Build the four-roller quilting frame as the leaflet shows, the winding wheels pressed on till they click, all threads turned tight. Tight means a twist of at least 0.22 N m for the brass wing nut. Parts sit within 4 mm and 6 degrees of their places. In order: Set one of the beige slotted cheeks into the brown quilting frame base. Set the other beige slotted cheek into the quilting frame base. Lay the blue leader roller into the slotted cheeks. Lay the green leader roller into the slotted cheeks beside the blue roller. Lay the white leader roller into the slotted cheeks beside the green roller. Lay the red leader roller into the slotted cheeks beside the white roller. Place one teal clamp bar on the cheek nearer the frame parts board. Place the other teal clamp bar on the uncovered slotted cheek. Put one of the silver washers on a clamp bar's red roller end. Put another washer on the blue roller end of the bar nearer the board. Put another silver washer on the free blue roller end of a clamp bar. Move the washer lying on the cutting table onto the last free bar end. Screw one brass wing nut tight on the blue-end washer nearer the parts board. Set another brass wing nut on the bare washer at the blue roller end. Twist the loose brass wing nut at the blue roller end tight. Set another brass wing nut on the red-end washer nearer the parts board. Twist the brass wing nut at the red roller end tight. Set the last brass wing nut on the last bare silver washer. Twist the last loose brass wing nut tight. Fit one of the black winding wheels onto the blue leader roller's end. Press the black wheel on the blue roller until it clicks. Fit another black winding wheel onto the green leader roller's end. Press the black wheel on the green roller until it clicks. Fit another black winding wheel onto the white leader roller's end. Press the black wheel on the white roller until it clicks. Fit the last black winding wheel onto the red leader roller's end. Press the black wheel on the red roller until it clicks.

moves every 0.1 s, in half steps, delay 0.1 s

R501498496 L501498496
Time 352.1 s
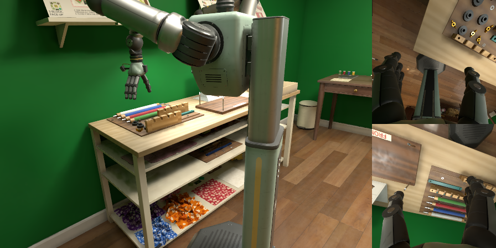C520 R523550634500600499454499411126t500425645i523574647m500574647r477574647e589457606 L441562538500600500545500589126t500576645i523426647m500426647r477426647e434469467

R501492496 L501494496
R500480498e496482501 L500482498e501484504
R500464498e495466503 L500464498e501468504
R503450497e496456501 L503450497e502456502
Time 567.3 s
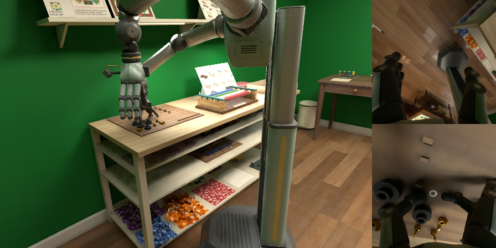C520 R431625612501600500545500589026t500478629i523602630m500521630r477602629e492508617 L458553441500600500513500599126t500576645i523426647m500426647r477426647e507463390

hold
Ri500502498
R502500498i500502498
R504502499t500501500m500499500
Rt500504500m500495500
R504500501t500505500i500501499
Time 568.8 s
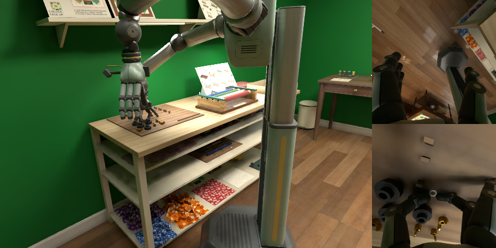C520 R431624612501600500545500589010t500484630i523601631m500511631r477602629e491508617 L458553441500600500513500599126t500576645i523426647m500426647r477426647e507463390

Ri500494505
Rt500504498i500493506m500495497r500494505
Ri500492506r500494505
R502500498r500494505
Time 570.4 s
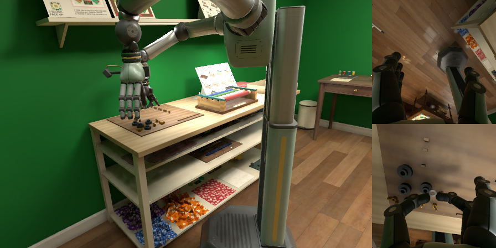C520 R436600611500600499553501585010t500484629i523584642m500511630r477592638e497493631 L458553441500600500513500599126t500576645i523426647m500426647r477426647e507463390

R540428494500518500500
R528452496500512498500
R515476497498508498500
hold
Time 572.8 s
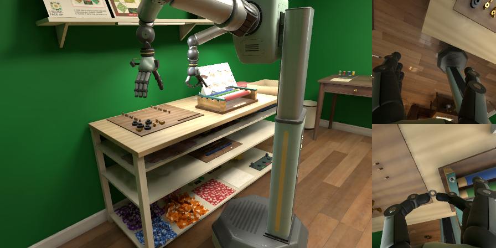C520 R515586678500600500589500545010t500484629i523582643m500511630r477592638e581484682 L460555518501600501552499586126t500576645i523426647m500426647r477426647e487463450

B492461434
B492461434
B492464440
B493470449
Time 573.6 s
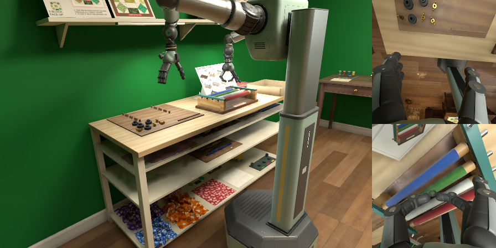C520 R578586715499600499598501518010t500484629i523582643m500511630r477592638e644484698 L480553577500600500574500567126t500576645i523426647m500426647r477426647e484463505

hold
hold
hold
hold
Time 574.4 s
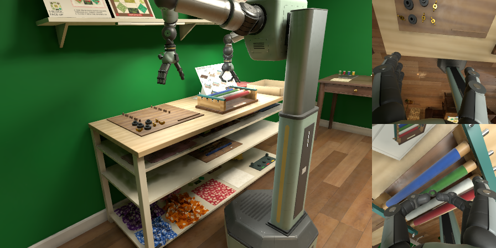C520 R577586714500600499598500518010t500484629i523582643m500511630r477592638e644484698 L479553576500600500574500567126t500576645i523426647m500426647r477426647e484463506

R511500517500504500500
R520500537500508500500
R530502568500512500500
R539502593502518500500
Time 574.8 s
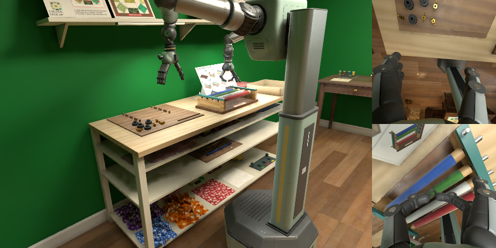C520 R580587720500600499599500514010t500484629i523582643m500511630r477592638e644484698 L479553576500600500574500567126t500576645i523426647m500426647r477426647e484463506

R545502602502520500500
R546500600502520500500
R534498577502514500500
R522498550500508500500
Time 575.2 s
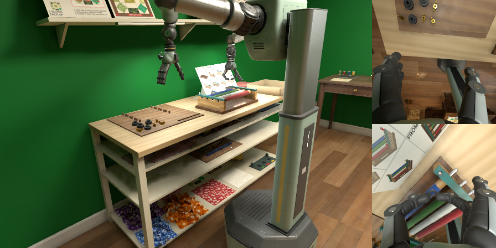C520 R588587742500600500600500500010t500484629i523582643m500511630r477592638e643486698 L479553576500600500574500567126t500576645i523426647m500426647r477426647e484463506

R512502521500504500500
R505506505
hold
hold
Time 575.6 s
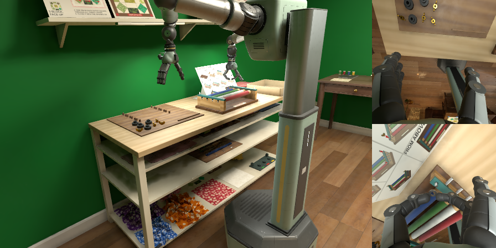C520 R590588747500600499600500497010t500484629i523582643m500511630r477592638e640488698 L479553576500600500574500567126t500576645i523426647m500426647r477426647e484463505

hold
R505506495
R508514493
R511522494
R511526494
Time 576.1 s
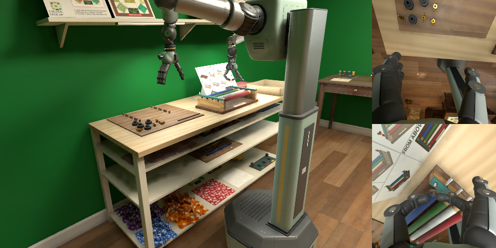C520 R591590746500600500600500497010t500484629i523582643m500511630r477592638e641488698 L479553576500600500574500567126t500576645i523426647m500426647r477426647e484463505

R509522496
R505512497
hold
hold
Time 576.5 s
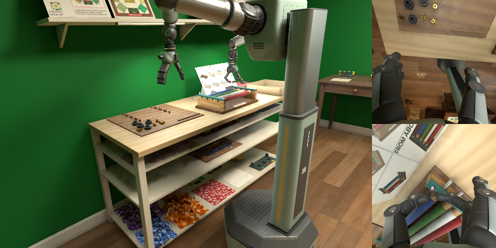C520 R592595746500600500600500497010t500484629i523582643m500511630r477592638e641491698 L479553576500600500574500567126t500576645i523426647m500426647r477426647e484463506

hold
R502502498
R502506498
R500510498
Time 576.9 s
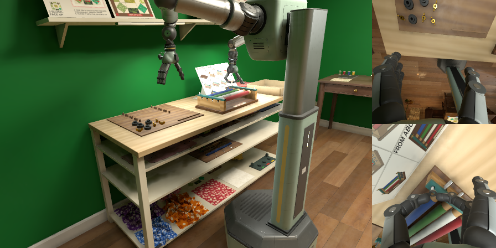C520 R592595746500600500600500497010t500484629i523582643m500511630r477592638e641491698 L479553576500600500574500567126t500576645i523426647m500426647r477426647e484463506

R500510498
R502508498
R502508498
R502508498
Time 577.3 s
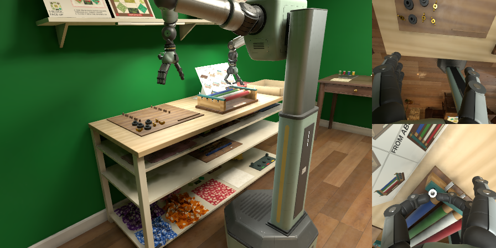C520 R592597746499600500600501497009t500484629i523582643m500511630r477592638e640493698 L479553576500600500574500567126t500576645i523426647m500426647r477426647e484463506

R502506498m500495498
Rm500497500
Rt500501500i500502499m500499501r500501499
Ri500505497m500499500r500502498
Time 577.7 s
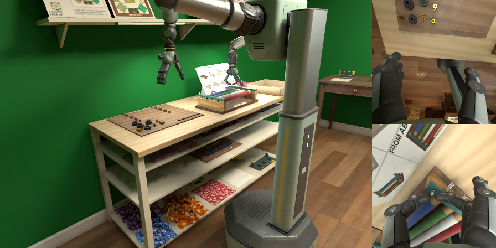C520 R592599746500600500600500498007t500485628i523582643m500509630r477592638e640493697 L479553576500600500574500567126t500576645i523426647m500426647r477426647e484463506

Ri500503498r500502499
Ri500499500m500500499r500501499
R502498498t500499500i500497502
Rm500501500
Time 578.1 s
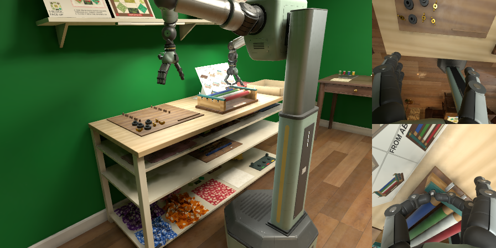C520 R592599746500600500600500498007t500485628i523584642m500510630r477591638e640493697 L479553576500600500574500567126t500576645i523426647m500426647r477426647e484463506

Rt500498500m500502500
Rt500498500m500502500r500499501
R503494497t500495500m500505500
R503488497t500492500i500508495m500509500r500505497
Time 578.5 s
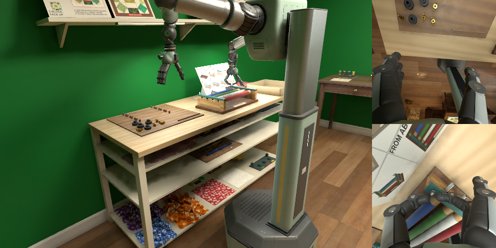C520 R592599746500600500600500497010t500483629i523583643m500511630r477592638e640493697 L479553576500600500574500567126t500576645i523426647m500426647r477426647e484463506

R503480497500502500500t500494500i500512493r500508494
R508464492500508500500t500497500i500516489m500506500r500506495
R520452484500516500500r500504496
R541456470500532500500i500508493m500502501r500505495
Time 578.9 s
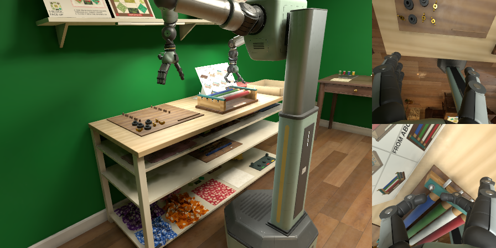C520 R593593745499600500600500493024t500478628i523595635m500519630r477597634e642491698 L479553576500600500574500567126t500576645i523426647m500426647r477426647e484463506

R563470456500548500500i500505495r500505495
R577486447500558500500i500504497r500505496
R584494443498564500500e600496485
R584498443498566500500
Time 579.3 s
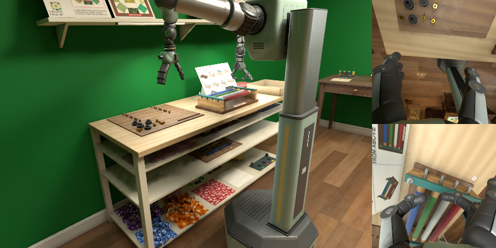C520 R607588735500600501591501458026t500478628i523602629m500521631r477602629e662488698 L479553576500600500574500567126t500576645i523426647m500426647r477426647e484463505

R585498441498568500500
R585498439498568500500
R582500442498566500500
R580506444498564500500
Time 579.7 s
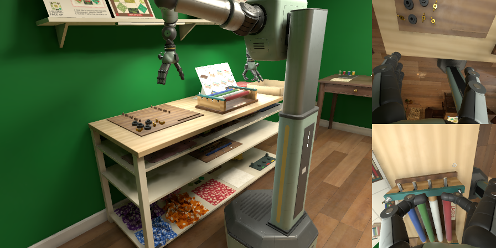C520 R625588723500600501558501419026t500478629i523603629m500521631r477603629e684488692 L479553576500600500574500567126t500576645i523426647m500426647r477426647e484463506

R570514452500556500500
R551534464500540500500
R531556478498524500500
R514574491
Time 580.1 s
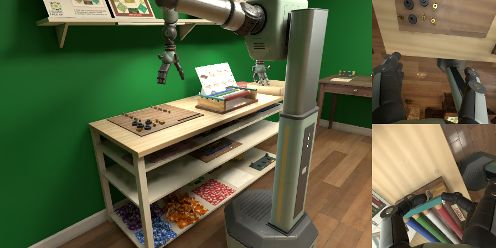C520 R638594714500600501526501403026t500478629i523603629m500521631r477603629e699489685 L480553576500600500574500567126t500576645i523426647m500426647r477426647e484463506

R502582498500502500500
R500582498e465520519
R502572498
R502552498
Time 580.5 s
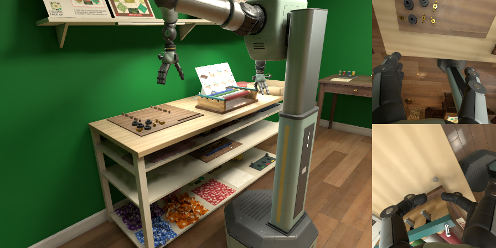C520 R639612713500600500523500403026t500478629i523602629m500521631r477603629e694494687 L479553576500600500574500567126t500576645i523426647m500426647r477426647e484463506

R503532497
R500518498
R500510500
hold
